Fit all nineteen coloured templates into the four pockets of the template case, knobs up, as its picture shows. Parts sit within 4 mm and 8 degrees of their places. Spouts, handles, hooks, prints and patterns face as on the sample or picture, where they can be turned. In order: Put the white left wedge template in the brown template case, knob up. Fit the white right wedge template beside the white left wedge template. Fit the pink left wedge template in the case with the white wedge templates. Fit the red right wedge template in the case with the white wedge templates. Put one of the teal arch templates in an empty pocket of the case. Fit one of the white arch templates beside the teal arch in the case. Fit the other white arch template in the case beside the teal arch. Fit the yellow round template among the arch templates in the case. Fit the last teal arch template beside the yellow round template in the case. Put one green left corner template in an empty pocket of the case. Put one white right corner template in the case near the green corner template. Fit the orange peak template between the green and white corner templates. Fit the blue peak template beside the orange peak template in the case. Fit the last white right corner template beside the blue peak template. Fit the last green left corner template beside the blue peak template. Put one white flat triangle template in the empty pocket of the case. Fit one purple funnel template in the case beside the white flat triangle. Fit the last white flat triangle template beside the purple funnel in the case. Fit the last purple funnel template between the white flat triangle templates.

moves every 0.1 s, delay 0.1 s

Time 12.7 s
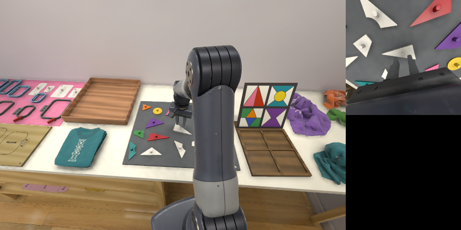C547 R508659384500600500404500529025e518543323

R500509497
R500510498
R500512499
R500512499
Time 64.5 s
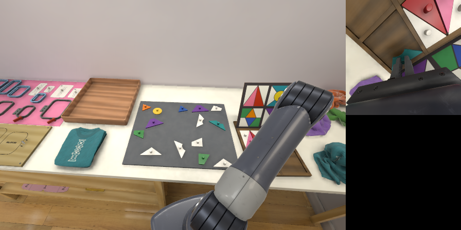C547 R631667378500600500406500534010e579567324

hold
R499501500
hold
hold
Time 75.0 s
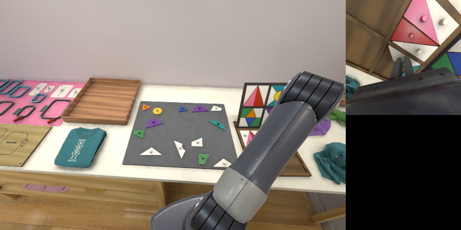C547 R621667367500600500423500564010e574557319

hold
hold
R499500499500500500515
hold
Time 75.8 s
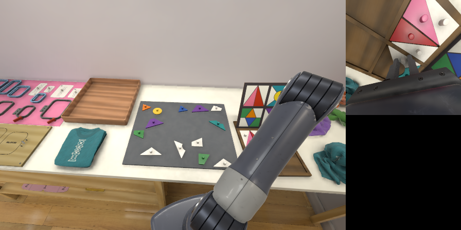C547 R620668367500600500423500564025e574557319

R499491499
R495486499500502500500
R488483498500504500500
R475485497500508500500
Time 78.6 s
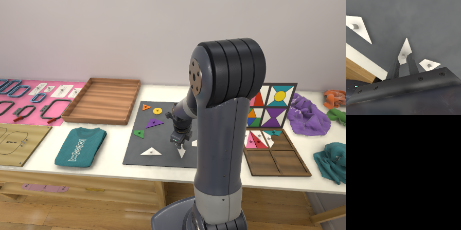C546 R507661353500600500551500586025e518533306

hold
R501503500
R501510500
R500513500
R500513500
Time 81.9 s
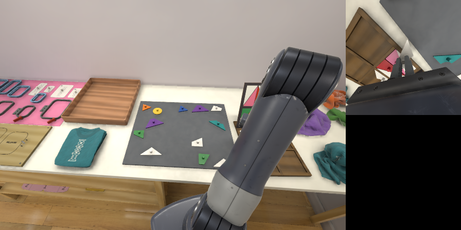C546 R589657362499600500407499538010e553539311

R564501507500461499500
R565501507500461499500
R563500506500462499500
R563499506500462499500
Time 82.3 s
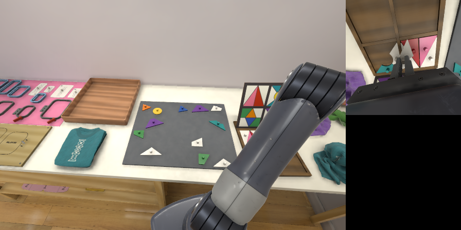C547 R621658365499600499404499472010e572552315

R554502505500467499500
R541506504500474499500
R527510503500483499500
R512513502500492500500
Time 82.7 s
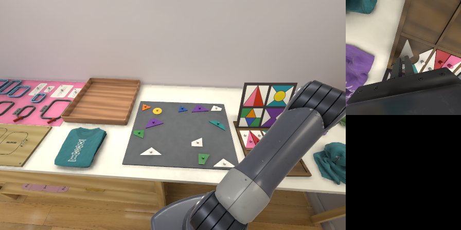C547 R640660367500600499422499438010e582564318

R504513500
R500510500
R499506500501500499500
hold
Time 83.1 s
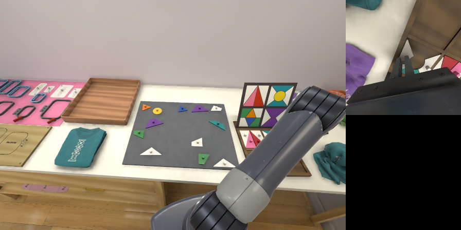C547 R642665367500600500424500435010e584567319

R499500499
hold
hold
R499499500
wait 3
R499500499
R499501499
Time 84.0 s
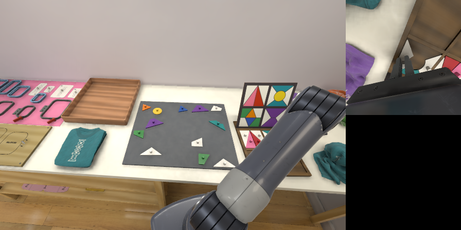C547 R642665367500600500424500435010e584567319

R499502499
R499503499
R500503499
R501503500
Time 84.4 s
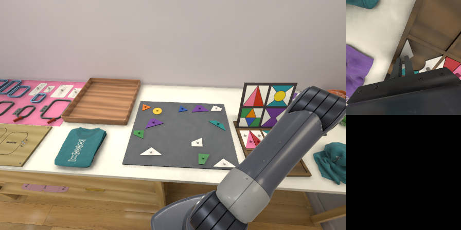C547 R641667367500600500424500435010e584567319

hold
R500501500
hold
hold
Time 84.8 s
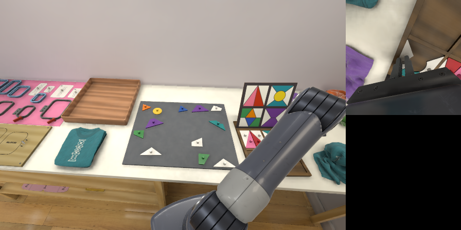C547 R642668367500600500423500436010e585568319

R499500500500500500500
hold
hold
R499499499500500500515
hold
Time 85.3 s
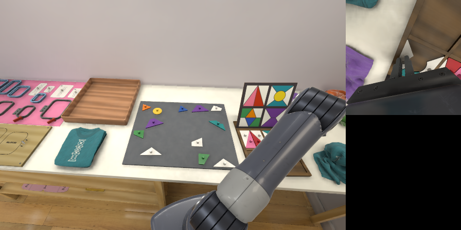C547 R642668367500600499423499436013e585568320

hold
R500500500
R500497500
R499493500
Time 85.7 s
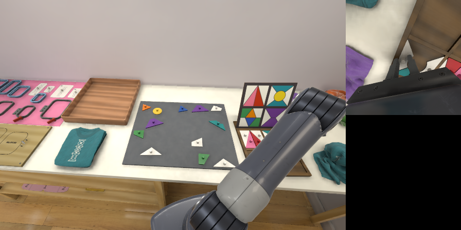C547 R642668367500600499423499436025e585568320

R496488500
R492485500500501500500
R481484500500502500500
R468487502500504500500
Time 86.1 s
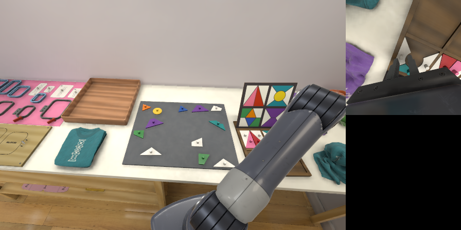C547 R638662367500600499422499437025e581563318

R457491503500505500500
R450496504500505500500
R445499505500506500500
R445500506500506500500
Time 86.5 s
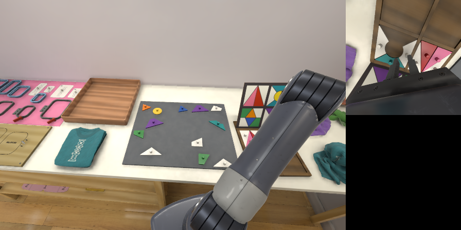C547 R617660369500600499417500444025e570553318

R447499507500506501500
R447499508500506501500
R446500509500506500500
R446500510501506500500
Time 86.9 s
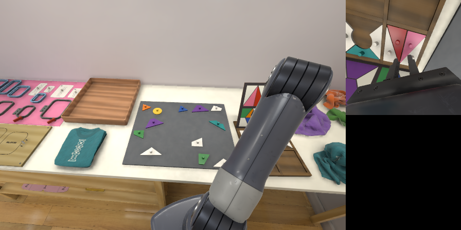C547 R596660372500600499413500451025e561548319

R446500510501506501500
R448500511500506501500
R447500513500506501500
R447501513500506501500
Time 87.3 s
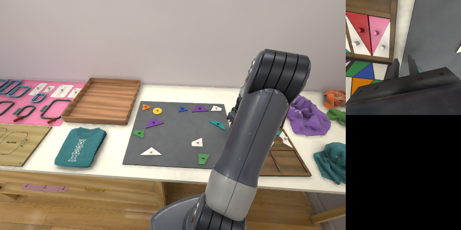C547 R573660377500600500409500459025e549544320

R449500514500506500500
R447500515500506500500
R448500516500506501500
R448501517500506501500
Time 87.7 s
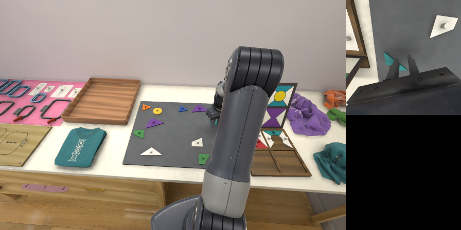C547 R550660384500600499405500468025e539543323

R450501518501506501500
R449500519501506501500
R449500519500506501500
R451500519500506500500
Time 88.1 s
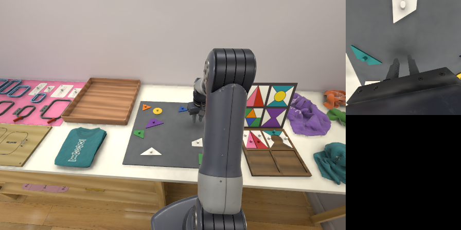C547 R527661392500600500403500477025e528546327

R451500521500506500500
R452500522500506501500
R451501523501506501500
R453500523501506501500
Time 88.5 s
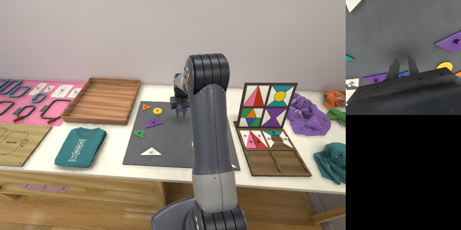C547 R503661402500600499401500487025e515553335

R453500524500506501500
R453500525500506500500
R456500524501506500500
R463500521501505501500
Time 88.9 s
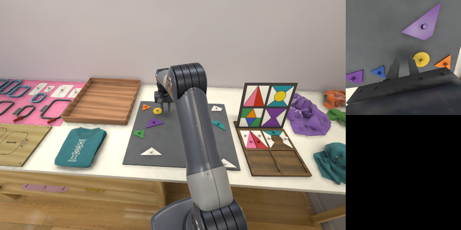C547 R485662412500600499400500495025e507561340

R473499516500504501500
R484499509
R493499504
R498500501
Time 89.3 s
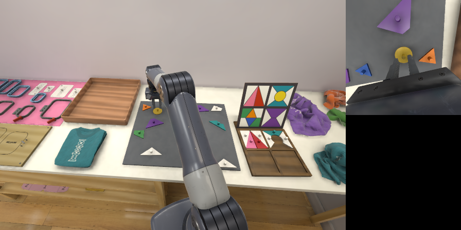C547 R474662418500600499400500500025e500571344

hold
hold
hold
R502502498
R503508497
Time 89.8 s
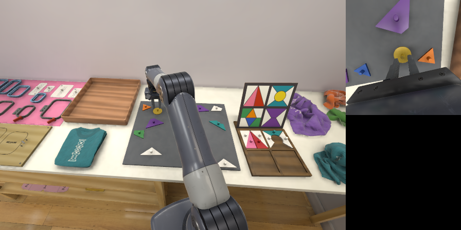C547 R474662418500600499400500500025e500571345

R503512497
R502513499
R502509499
R501504499
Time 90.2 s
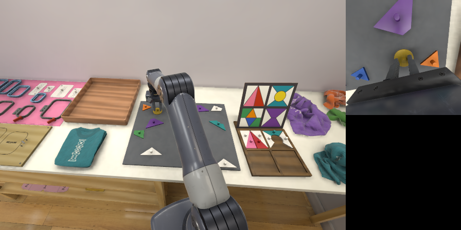C547 R474667418500600499400500500025e500573345

hold
hold
hold
R501499499500500500475
hold
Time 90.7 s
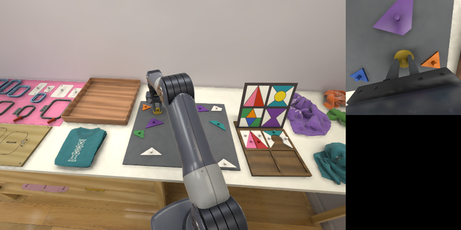C547 R474668418500600499400500500025e500573345

hold
hold
hold
hold
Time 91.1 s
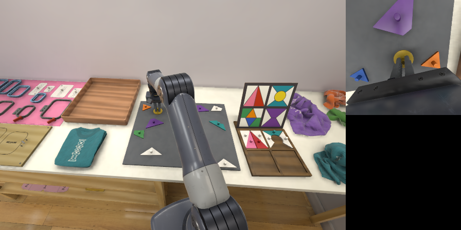C547 R475668418500600499400500500010e500573345

R501496500
R501491500
R503485498501501500500
R507481495
R516480491500500500500
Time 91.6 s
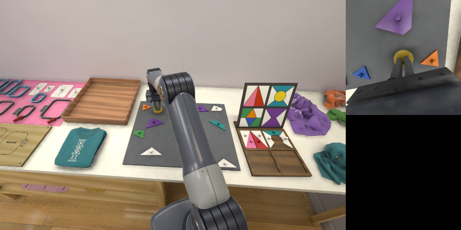C547 R475665417500600500400500500010e501571344

R527484486
R537489481
R543495478
R546498477
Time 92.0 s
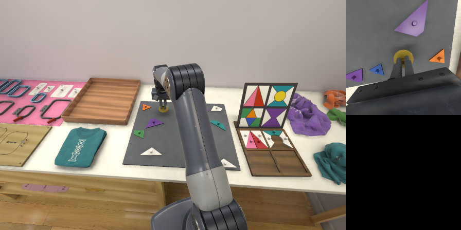C547 R486658412500600500400500500010e507561339

R547499478
R548499478
R548500478
R547500479
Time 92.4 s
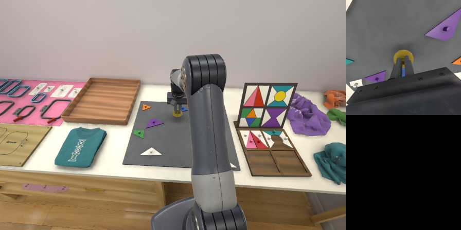C547 R507658402499600500400499500010e517551333

R548499480
R548499480
R549499480
R549499481
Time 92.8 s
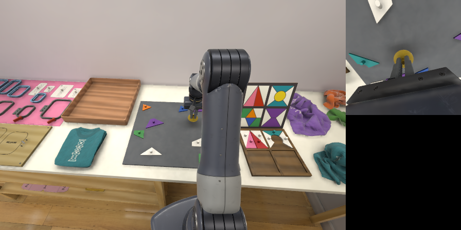C547 R527658394499600500400499500010e527546327

R548499482
R549500483
R549500484
R549499484
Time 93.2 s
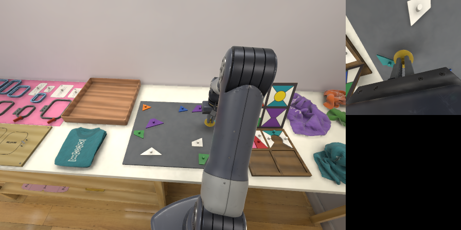C547 R552658385499600500400499500010e539543322

R549499484
R550500485
R550500486
R549500487500500499500
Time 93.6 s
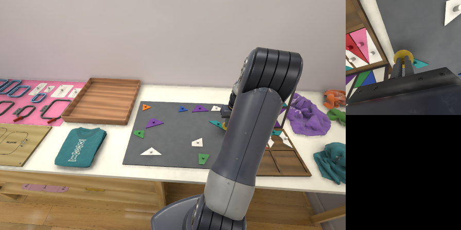C547 R571658379499600500400499500010e547543320

R550499487
R550499488
R550500488
R549500489
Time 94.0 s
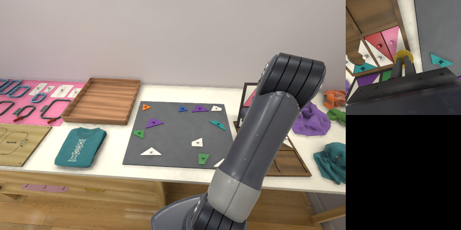C547 R593658374499600500400499500010e558546318

R550499490
R550499490
R548500491
R542502493
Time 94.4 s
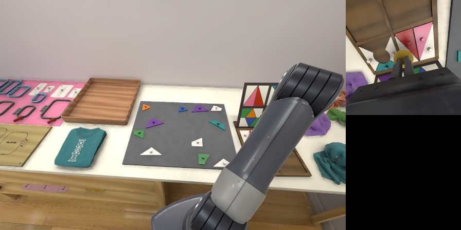C547 R615658370499600500400499500010e569552317

R534505494
R522508496
R510512498
R503513500
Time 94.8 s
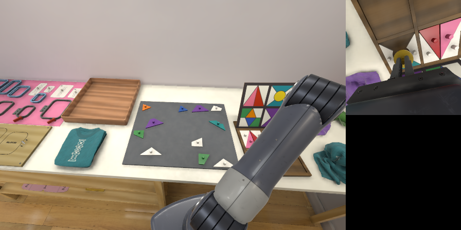C547 R630660367499600500400499500010e577558317

R500510500
R499506500
hold
R499500499
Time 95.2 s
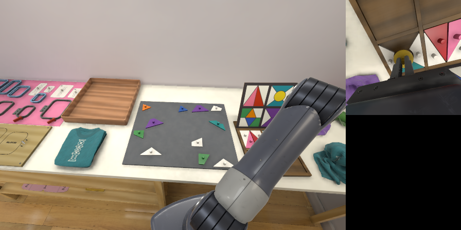C547 R631665367499600500400499500010e579561319

hold
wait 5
R499500499
R499502499
R499503499
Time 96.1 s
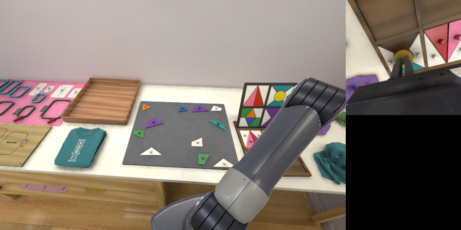C547 R631665367499600500400499500010e579561319

R499504499
R499503499
R499503500
hold
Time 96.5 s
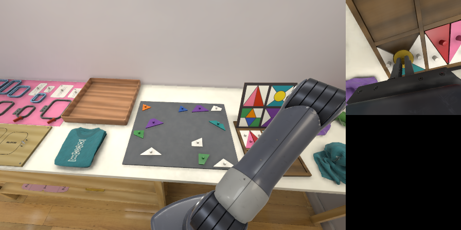C547 R631667367499600500400499500010e579561319

R500501500
R500500500
hold
hold
R499499500500500500515
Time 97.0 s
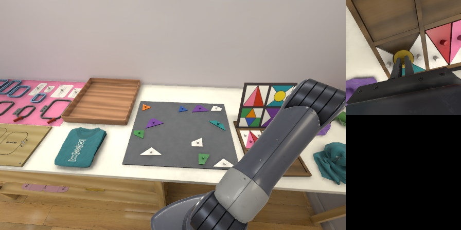C547 R631668367499600500400499500010e580562319

hold
hold
hold
hold
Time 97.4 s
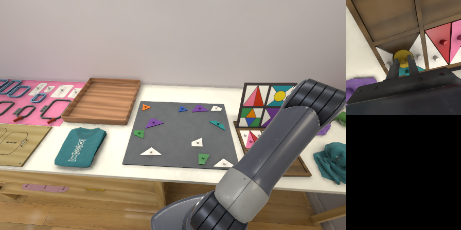C547 R631668367499600500400499500025e579562319

R499495499
R499491499
R495486498
R488483498
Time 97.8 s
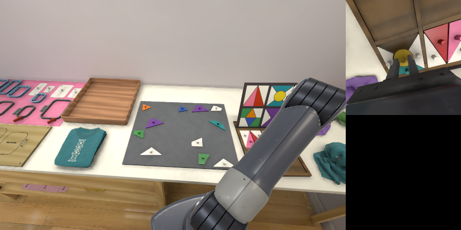C547 R630664367499600500400499500025e578560318

R475484496
R464488496
R455494497
R450499499
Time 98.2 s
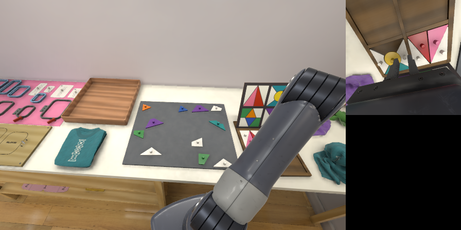C547 R619659366500600500400500500025e572553316

R447500503
R449500507
R451501512
R450501517
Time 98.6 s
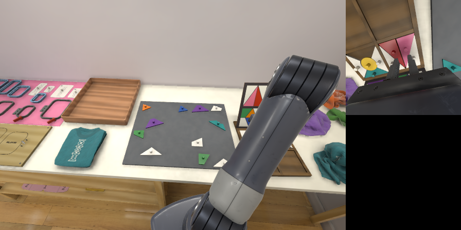C546 R596660368500600500400500501025e560546316

R453501521
R455501525
R459502528
R462502530
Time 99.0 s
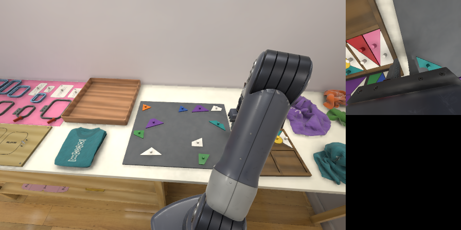C547 R576660378500600500400500501025e551544320

R467501529
R474501526
R483501518
R490501510
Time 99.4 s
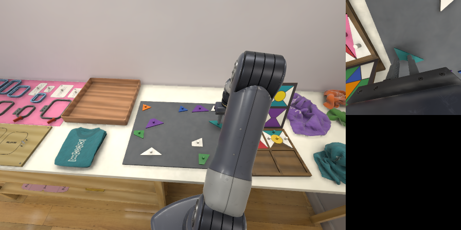C547 R563661390500600500400500500025e544548327

hold
hold
hold
R499503501500499500500
R497509502
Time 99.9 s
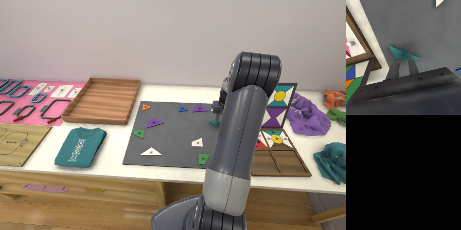C547 R561662392500600500400500500025e543549329

R497513502
R498513500
R499509500
R500504499
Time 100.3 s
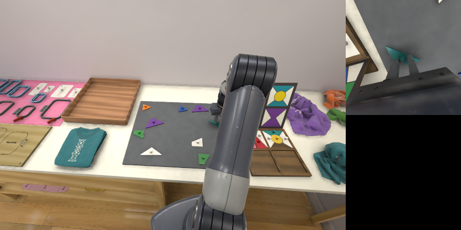C547 R560667392500600499400500500025e543552331

hold
hold
hold
R500499500500500500475
hold
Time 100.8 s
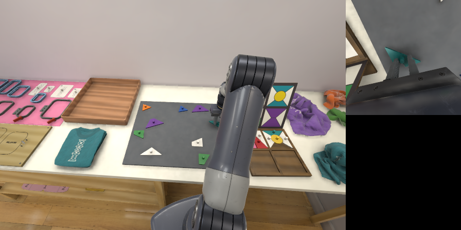C547 R560668392500600500400500500025e543552332

hold
hold
hold
hold
